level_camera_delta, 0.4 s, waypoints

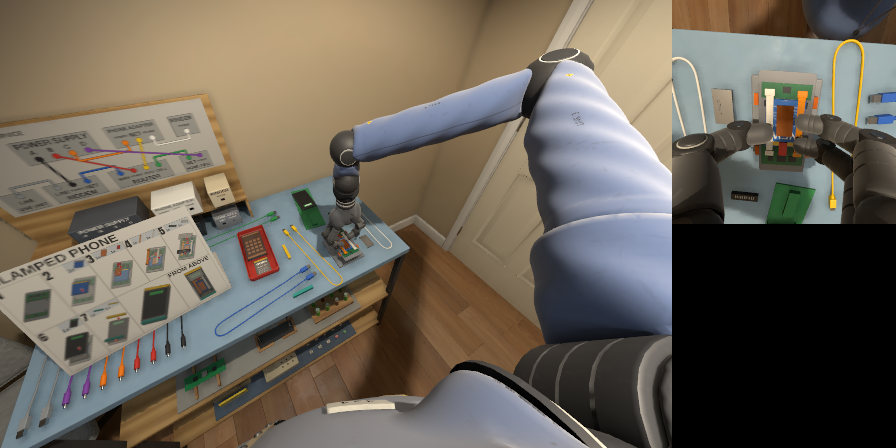R 29 629 535, 0 100 1, -87 1 -50, 23, tips 0 -24 159, 15 22 160, -15 22 160. Base. Head -15 45. Camera 693, 0 71 70, 100 0 0

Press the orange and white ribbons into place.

R501515500500500500501t500500500i500500500m500500500 B500500500
